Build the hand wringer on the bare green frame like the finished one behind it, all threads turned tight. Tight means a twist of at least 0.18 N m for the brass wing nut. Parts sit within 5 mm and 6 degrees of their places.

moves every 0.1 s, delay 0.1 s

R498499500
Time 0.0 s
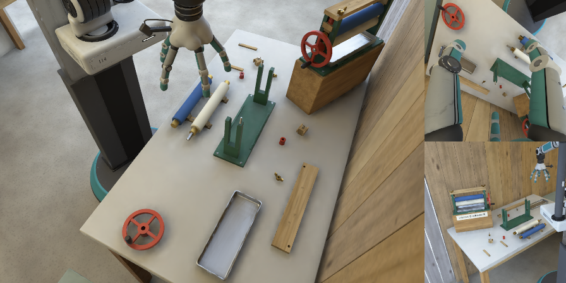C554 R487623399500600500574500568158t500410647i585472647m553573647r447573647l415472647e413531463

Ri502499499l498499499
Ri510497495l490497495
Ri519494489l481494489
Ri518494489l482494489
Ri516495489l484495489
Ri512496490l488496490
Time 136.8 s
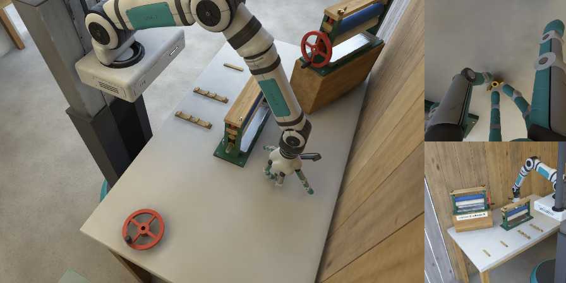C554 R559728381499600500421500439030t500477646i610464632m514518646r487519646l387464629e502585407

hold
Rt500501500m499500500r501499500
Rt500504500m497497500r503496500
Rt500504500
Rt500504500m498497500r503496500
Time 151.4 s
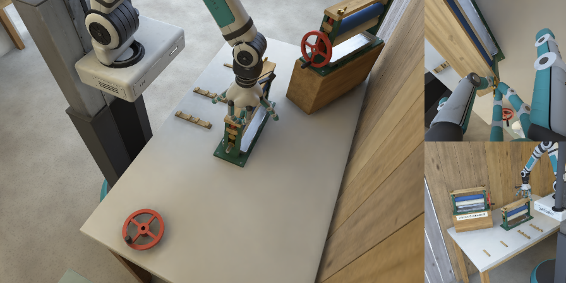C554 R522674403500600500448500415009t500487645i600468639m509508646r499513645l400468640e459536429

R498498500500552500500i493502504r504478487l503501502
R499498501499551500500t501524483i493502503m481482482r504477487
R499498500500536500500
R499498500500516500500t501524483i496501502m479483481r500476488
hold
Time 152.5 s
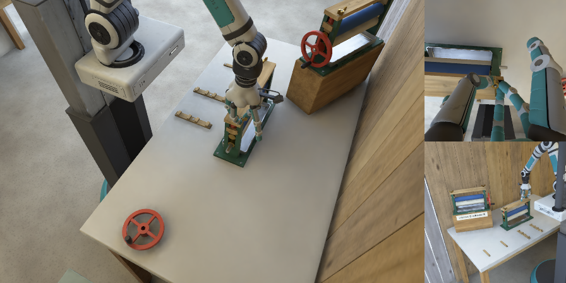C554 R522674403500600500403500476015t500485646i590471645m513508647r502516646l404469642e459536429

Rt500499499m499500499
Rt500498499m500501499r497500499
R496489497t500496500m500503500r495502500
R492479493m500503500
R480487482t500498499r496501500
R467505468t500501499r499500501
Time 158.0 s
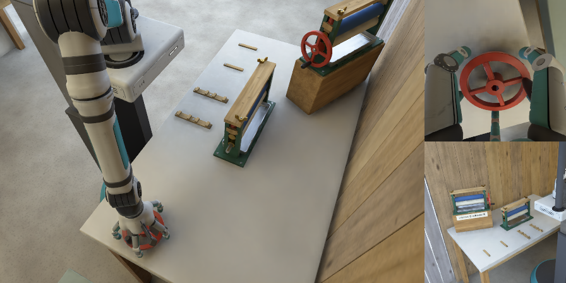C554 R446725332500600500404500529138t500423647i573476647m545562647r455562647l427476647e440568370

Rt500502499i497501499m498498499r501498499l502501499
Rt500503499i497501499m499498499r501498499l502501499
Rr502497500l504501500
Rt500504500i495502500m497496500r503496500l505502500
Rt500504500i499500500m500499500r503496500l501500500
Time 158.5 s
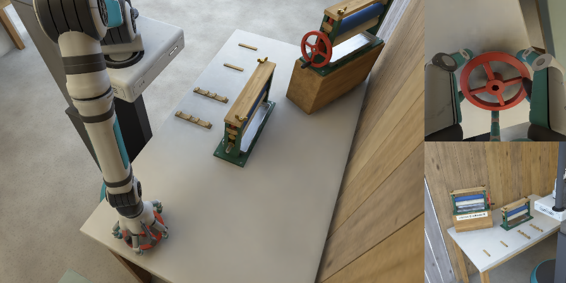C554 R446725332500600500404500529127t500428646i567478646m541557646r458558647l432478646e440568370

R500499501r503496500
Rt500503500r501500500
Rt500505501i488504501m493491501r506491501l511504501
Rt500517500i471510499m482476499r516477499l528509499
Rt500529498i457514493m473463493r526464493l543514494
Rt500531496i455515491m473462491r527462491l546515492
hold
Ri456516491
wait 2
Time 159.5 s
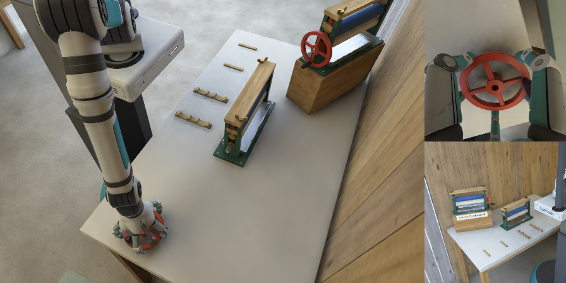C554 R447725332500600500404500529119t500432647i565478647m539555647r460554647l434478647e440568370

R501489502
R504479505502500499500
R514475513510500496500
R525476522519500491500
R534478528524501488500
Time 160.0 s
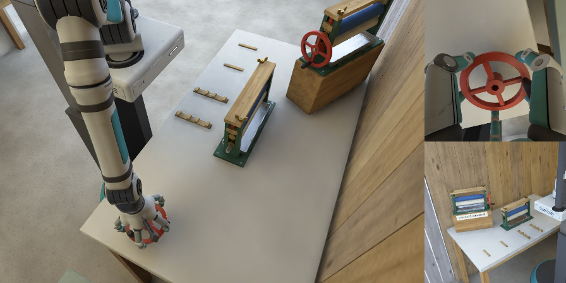C554 R452716337506599514404502529119t500432647i565478647m539555647r460554647l434478647e440563373

R538480531526501487500
R538482532526501487500
R536483530524500488500
R529487525520500491500
R521490518515501493500
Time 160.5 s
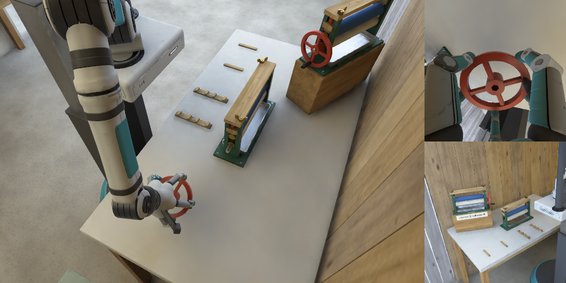C554 R471707353524581553406507532119t500432647i565478647m539555647r460554647l434478647e444569370

R510494510509501496500
R502497504503500498500
Rt500530497i456517491m475462491
hold
hold
hold
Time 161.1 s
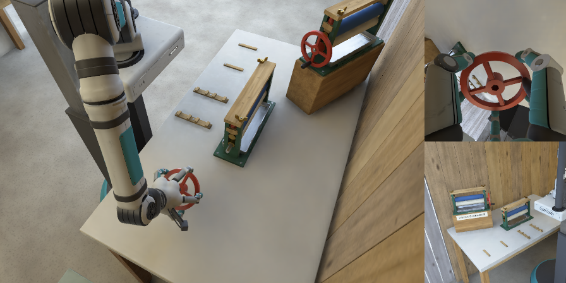C554 R474706356527576559406508533119t500432647i565478647m540555647r461554647l434479647e445571369

R500498502
R501498502
R501499502 B499499499
R502499503 B498497499
R502499503 B498496499
R503498503 B498496499
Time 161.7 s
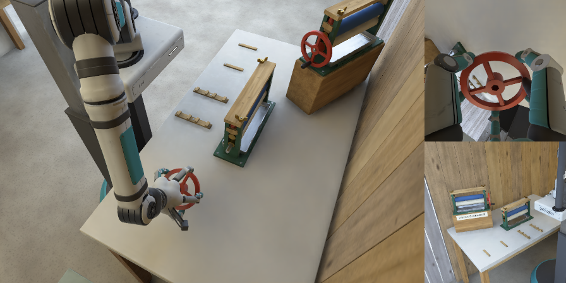C554 R474706356528576559406508533119t500432647i565478647m540555647r461554647l434479647e444570369

R505498504 B498496499
R506498505 B497495499
R506499506500499500500 B497494498
R507499506 B496493498
R508499506 B496493498
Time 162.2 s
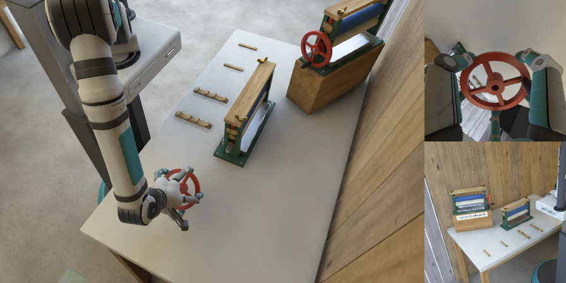C554 R475706356527576559406508533119t500432647i565478647m540555647r461554647l434479647e444570368

R508498507 B495492497
R509498508 B495492497
R510498507 B495491497
R511498507500499500500 B494490497
R512499508 B494489497
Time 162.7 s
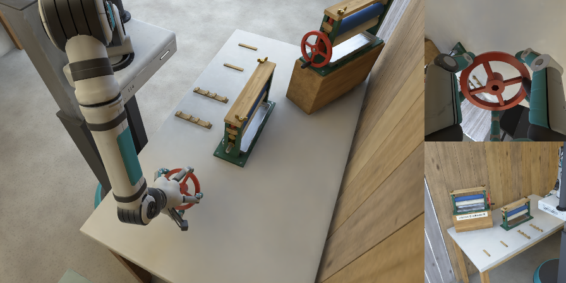C554 R475706356527576559406508534119t500432647i565478647m540555647r461554647l434479647e442569366

R512499509 B494489497
R512498510500499499500 B494489496
R513498510i456518491m476461491 B493488496
R513498510 B492488496
R514499510500499500500 B492487496
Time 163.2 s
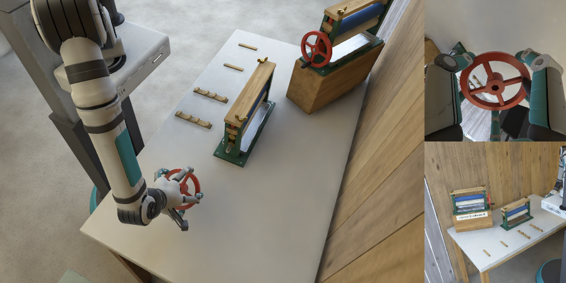C554 R474706356528576559406508534119t500432647i565478647m540555647r461554647l434479647e440569364

R514499510 B492487496
R515499511 B493486496
R515498511 B492486495
R516498512500499500500 B492486495
R516498512 B491485495
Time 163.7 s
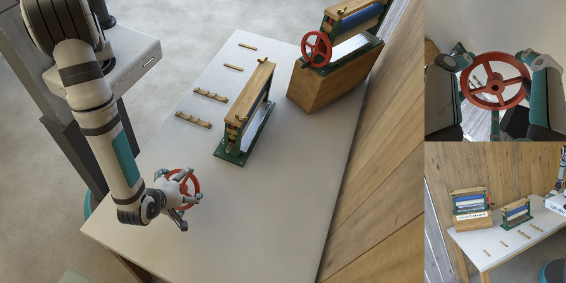C554 R474706356528576559406508534119t500432647i565478647m540555647r461554647l434479647e437568361

R516499512500499500500 B492485496
R516499511 B491485496
R517499511500499499500 B491485495
R517498512 B491485495
R517498512500499500500 B491485495
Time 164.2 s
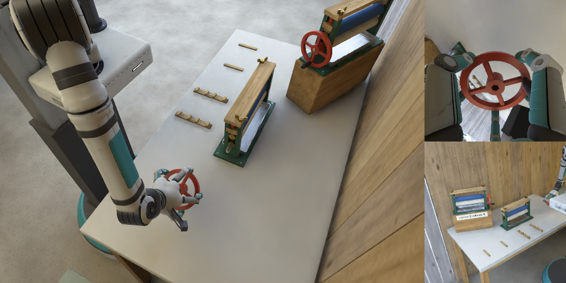C554 R474706356528576559406509534119t500432647i565478647m540555647r461554647l434479647e434568359

R517499512 B491484495
R517499512500499500500i457519491r525462491 B491484495
R516498512 B491485495
R517498512 B491485495
R517498512500499500500 B492485495
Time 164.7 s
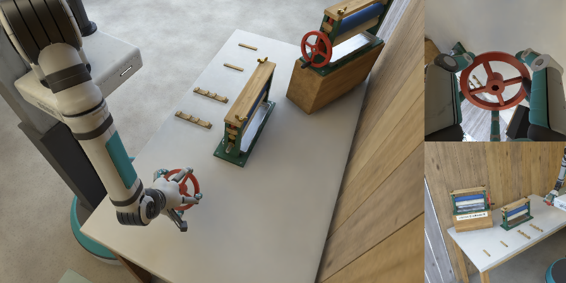C554 R474706356528576559406508534119t500432647i565479647m540555647r461554647l434479647e430568357

R517499511 B492485496
R516499511500499499500 B491485496
R515499511 B491485495
R515498512500499500500 B492485495
R515498511500499500500 B492486495
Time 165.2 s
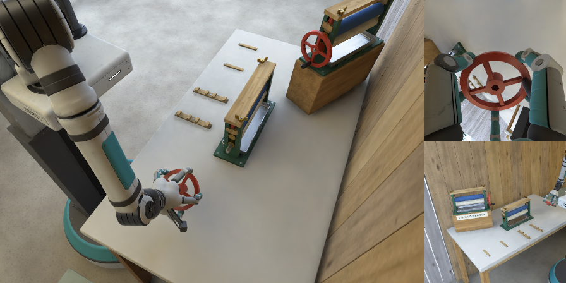C554 R474706355528576559406508534119t500432647i565479647m540555647r461554647l434479647e427569356

R516499510 B492486496
R515498510 B492486496
R514498510500499500500 B492486496
R514498509 B492487496
R513499509500499500500 B493488496
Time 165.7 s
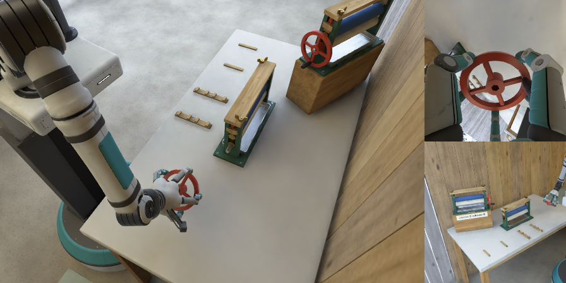C554 R474706355528576559406508534119t500432647i565479647m540555647r461554647l434479647e423569355

R512499509 B494489496
R512499509 B494489496
R512498508500499499500 B494489497
R511498508 B494489497
R510498507 B494490497
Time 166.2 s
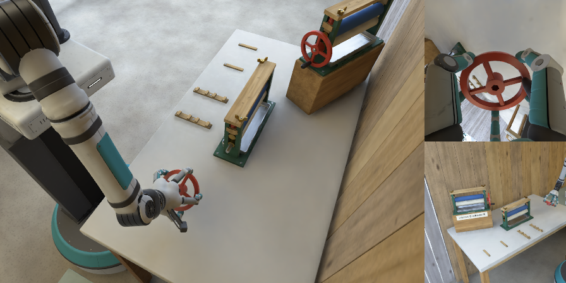C554 R474706355528576559406508534119t500432647i565479647m540555647r461554647l434479647e420570354

R509499507 B494491497
R508499506 B495492497
R507499506500499500500 B496492497
R507498505 B496493498
R507498504 B496494498
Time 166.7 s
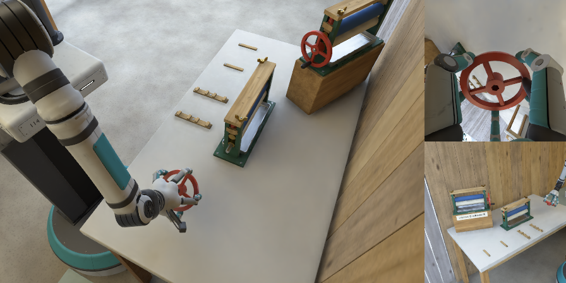C554 R474706355528576559406508534119t500432647i565479647m540555647r461554647l434479647e418571353

R506498504 B497494498
R504498504 B497495498
R504499503 B497496499
R503499503 B498496499
R502498503 B499497499
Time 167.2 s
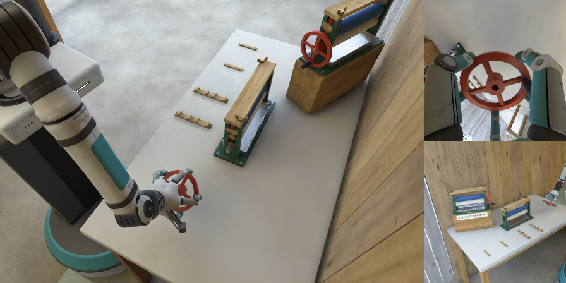C554 R474706355528576559406508534119t500432647i565479647m540555647r461554647l434479647e416571353

R501498501 B499498499
hold
R500498502500499500500
R502498505 B500499500
R503499506
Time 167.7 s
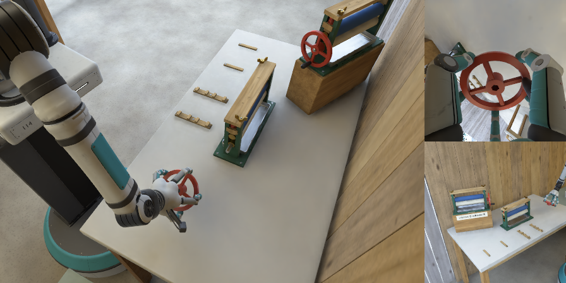C554 R474706356528576559406508534119t500432647i565479647m540555647r461554647l434479647e416571353

R502499505 B500497499
R501498505500499500500 B501496499
R501498505 B501495499
R502498506 B501495498
R503499508 B501494498
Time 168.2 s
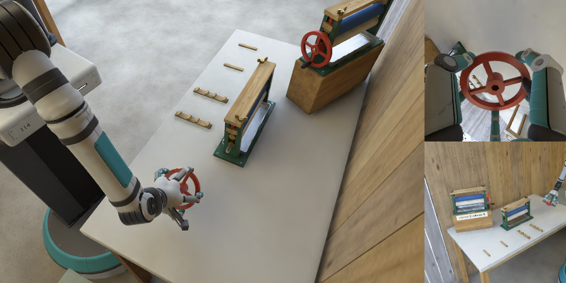C554 R475706356527576559406508533119t500432647i565479647m540555647r461554647l434479647e417571352

R503498509 B501492498
R503498510500499500500 B501491497
R504498511 B502491496
R505499512 B502490496
R506499514 B502489497
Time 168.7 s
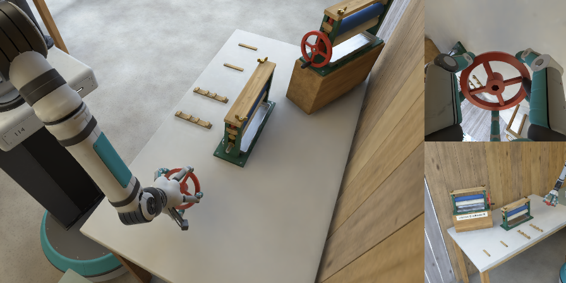C554 R475706357527576559406508534119t500432647i565479647m540555647r461554647l434479647e416571351

R505498514500499500500 B502488496
R505498515 B502487496
R506498516500499499500 B502487496
R506498517500499499500 B502486495
R507498518500499500500 B502485495
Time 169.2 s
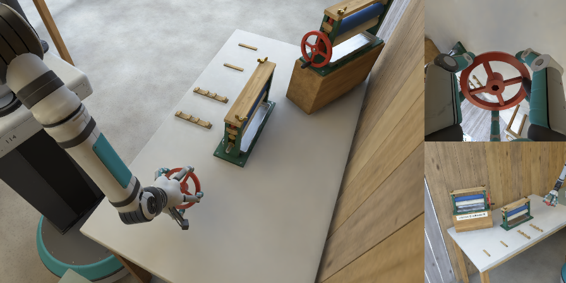C554 R475706357528576559406508533119t500432647i565479647m540555647r461554647l434479647e415570348

R507499518500499500500 B502485495
R508498518 B503485495
R508498519500499500500 B503484494
R508498520 B503483495
R508498520500499499500 B503483495
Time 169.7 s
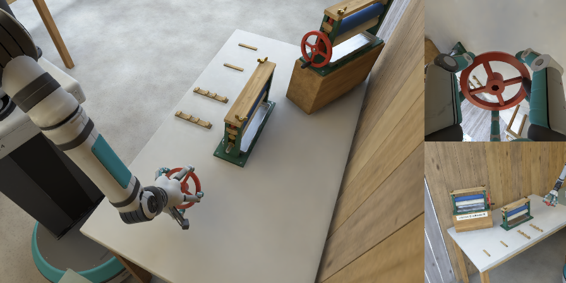C554 R475706357527576559406508534119t500432647i565479647m540555647r461554647l434479647e414570345

R508498520500499499500 B503483494
R509499521500498500500 B503483494
R509498521 B503483494
R508498521 B503483494
R508498521500499500500 B502482494
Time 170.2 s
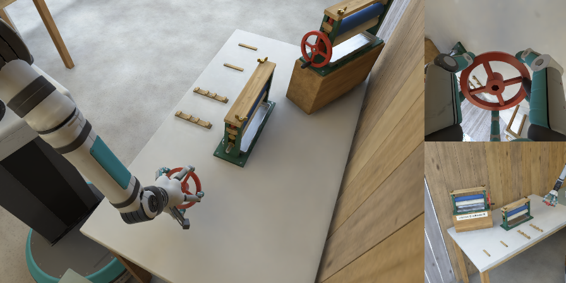C554 R475706357528576558406508534119t500432647i565479647m540555647r461554647l434479647e412570342

R508498521 B502482494
R508498520501499499500 B503483494
R508498520501499499500 B503483494
R509499520500499500500 B503483495
R508498520500499500500 B503484495
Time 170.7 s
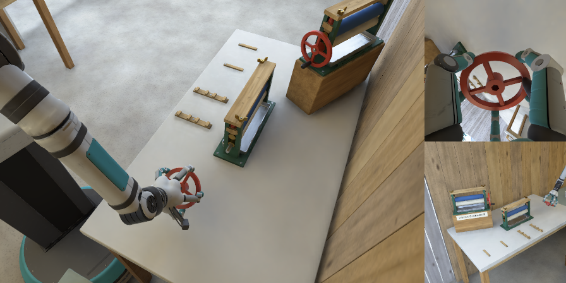C554 R475706357528576559406508534119t500432647i565479647m540555647r461554647l434479647e409571338

R507498519500498500500 B503484495
R508499519i457520491m477460491l544515492 B502484495
R507498518 B502485495
R506498517500499499500 B502486495
R507498517 B503486495
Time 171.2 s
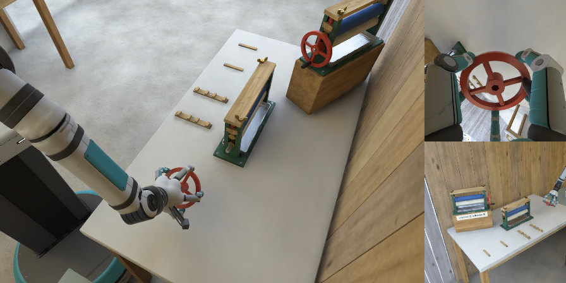C554 R475706357528576559406508533119t500432647i565479647m540555647r461554647l434479647e407571336

R506498516 B502487496
R506497514500499500500 B502487496
R505498514 B502488496
R505498513 B502489496
R504498512 B502490496
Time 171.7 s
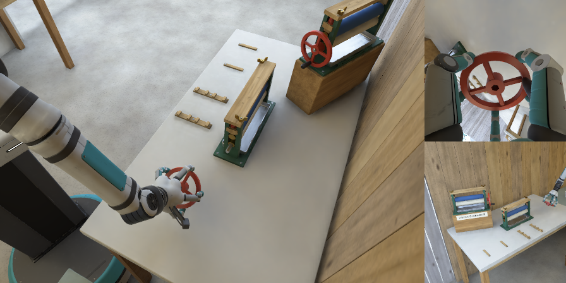C554 R475706357528576559406508533119t500432647i565479647m540555647r461554647l434479647e405572334

R504498511500499500500 B502491497
R503498510 B501492498
R503499508 B501493498
R502499508 B501493498
R501498506 B501494498
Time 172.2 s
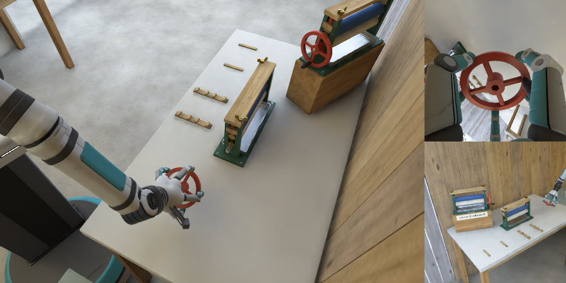C554 R475706357527576559406508534119t500432647i565479647m540555647r461554647l434479647e403573332

R501498504 B501496498
R500498503 B501497498
R500499503
hold
hold
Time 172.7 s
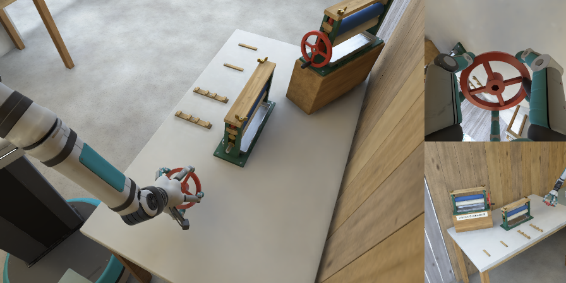C554 R475706357528576558406508534119t500432647i565479647m540555647r461554647l434479647e403573331

hold
hold
R508496507506500497500
R519494516513500493500
R530497524520501490500
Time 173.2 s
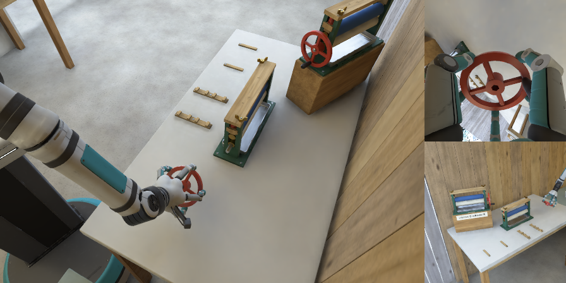C554 R479705361531570565407509535119t500432647i565479647m540555647r461554647l434479647e405577331

R535502528525501488500
R537506529528501487500
R535508528528501487500
R531509526526501487500
R527509523524501488500
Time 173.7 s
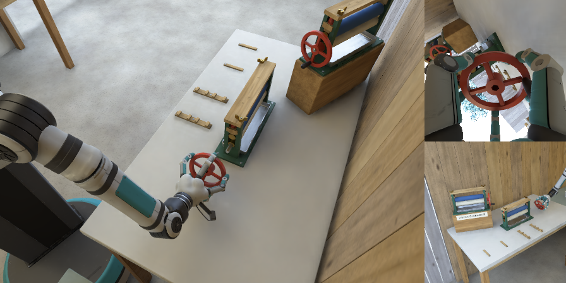C554 R499708376542525587409511540119t500432647i565479647m540555647r461554647l434479647e415608331

R523507521520501490500
R519505520515501493500
R514502519509501495500
R507500511
hold
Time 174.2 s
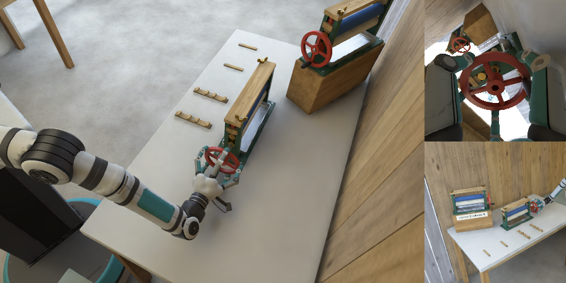C554 R508710386543500590411511543119t500432647i565479647m540555647r461554647l434479647e415632337

hold
hold
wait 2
R497497500
hold
hold
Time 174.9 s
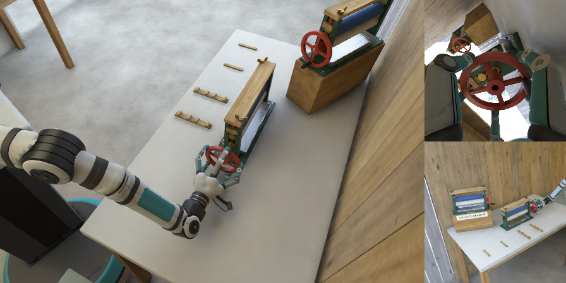C554 R508710386544500590411511544119t500432647i565479647m540555647r461554647l434479647e415631337

hold
R501498503499499497500
R503498507498499495500
R503498510499500496500
R503498510
